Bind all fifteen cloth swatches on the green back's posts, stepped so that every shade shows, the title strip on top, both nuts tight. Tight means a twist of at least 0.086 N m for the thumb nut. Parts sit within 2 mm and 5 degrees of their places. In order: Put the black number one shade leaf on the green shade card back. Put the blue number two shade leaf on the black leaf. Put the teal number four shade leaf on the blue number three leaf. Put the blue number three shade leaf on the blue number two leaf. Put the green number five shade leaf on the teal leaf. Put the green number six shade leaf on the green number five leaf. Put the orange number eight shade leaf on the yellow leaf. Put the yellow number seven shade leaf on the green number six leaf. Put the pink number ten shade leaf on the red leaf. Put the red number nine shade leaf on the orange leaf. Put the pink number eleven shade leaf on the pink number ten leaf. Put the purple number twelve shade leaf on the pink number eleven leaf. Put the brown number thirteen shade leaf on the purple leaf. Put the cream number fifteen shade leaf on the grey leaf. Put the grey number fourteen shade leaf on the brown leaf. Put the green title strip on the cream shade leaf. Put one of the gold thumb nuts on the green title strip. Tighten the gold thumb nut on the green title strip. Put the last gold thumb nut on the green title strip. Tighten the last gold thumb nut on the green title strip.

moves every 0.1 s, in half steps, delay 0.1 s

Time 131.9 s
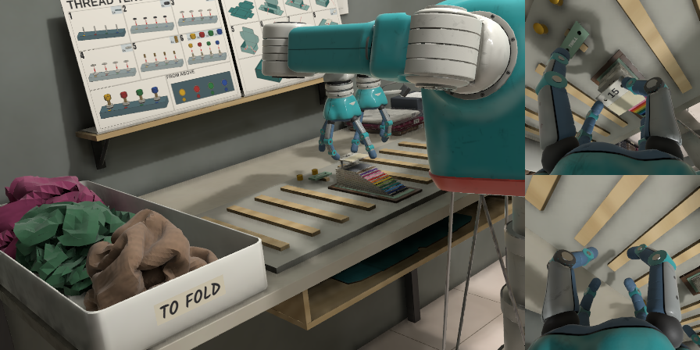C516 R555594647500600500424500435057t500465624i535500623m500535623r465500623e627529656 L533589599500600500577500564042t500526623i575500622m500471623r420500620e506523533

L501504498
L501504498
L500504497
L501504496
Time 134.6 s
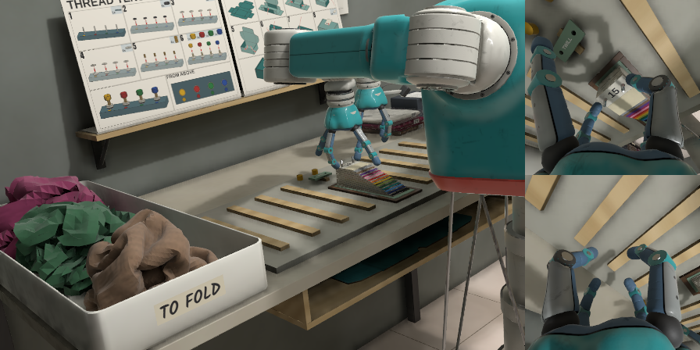C516 R555594647500600500424500435057t500465624i535500623m500535623r465500623e627529656 L532594599500600500578500563057t500535623i592500612m500465623r408500612e507526533

hold
hold
R500498497 L501496498
R487496487 L501480498
R469496472 L500460497
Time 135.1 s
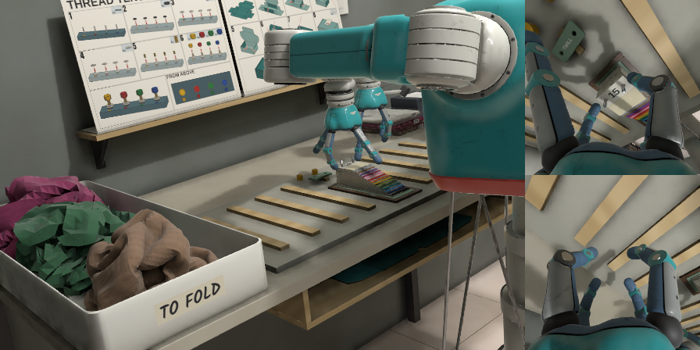C516 R555594647500600500424500435057t500465624i535500623m500535623r465500623e627529656 L533594599500600500578500563058t500535624i597500608m500464623r405500610e507526533

R449496455 L483454480
R432496441 L462460458
R423496436 L443474440
R423494433e417502462 L435486431
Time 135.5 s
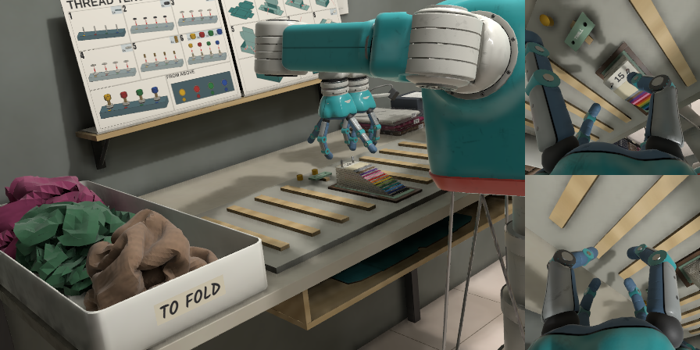C516 R542594636500600500424500435057t500465624i535500623m500535623r465500623e611532651 L527586594500600500578500563058t500535624i597500608m500464623r405500610e498520525

R423494433e419500456 L431492427
R424494435e417502449 L429490428500498500500
R429500438 L429488428
R435504444 L431486427
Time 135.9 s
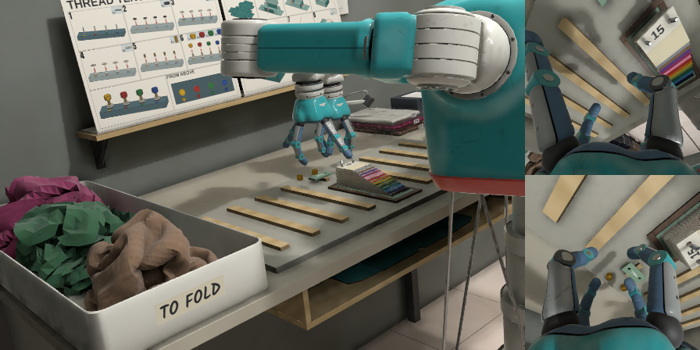C516 R525593622501600500424500435057t500465624i535500623m500535623r465500623e593532641 L511584578500600501577500564058t500535624i597500608m500464623r405500610e486517508

R455510460 L435486431
R480518481 L442486439
R495516493 L456488453
R500508497 L472492469
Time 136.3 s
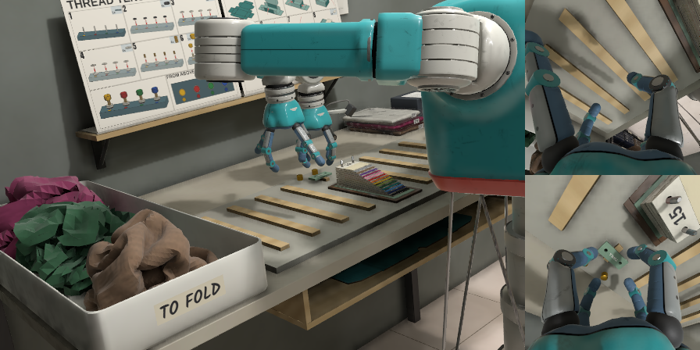C516 R517597615500600500424500435057t500465624i535500623m500535623r465500623e587535634 L497581564500600501577500564058t500535624i597500608m500464623r405500610e480516493

R501502498 L486496483
L497496495
hold
hold
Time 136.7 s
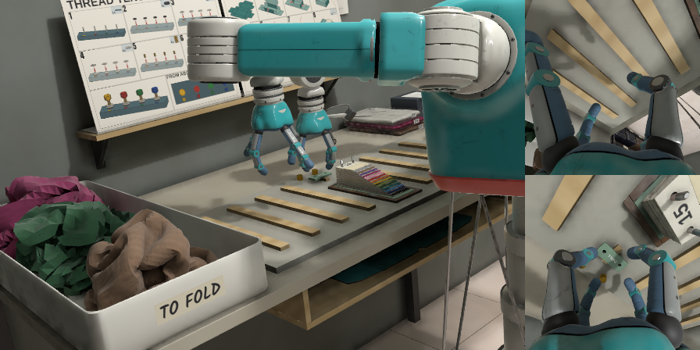C516 R517598615500600500424500435057t500465624i535500623m500535623r465500623e587535634 L494581561500600500577500564058t500535624i597500608m500464623r405500610e480516490

hold
hold
R502510501500502500500
R502520501
R503520500
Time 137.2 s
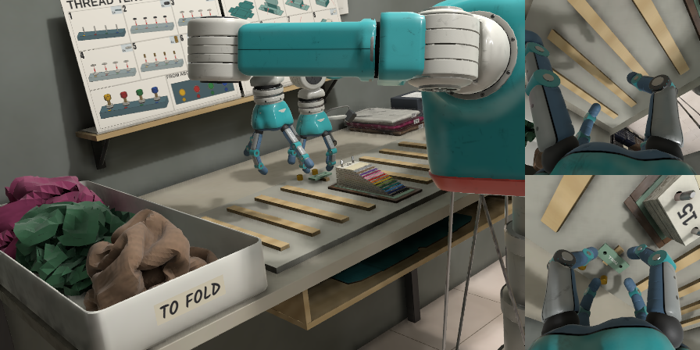C516 R517600615500600500423500436057t500465624i535500623m500535623r465500623e587537634 L494581561500600500577500564058t500535624i597500608m500464623r405500610e480516490

R500512500
R501506498
R501502498
hold
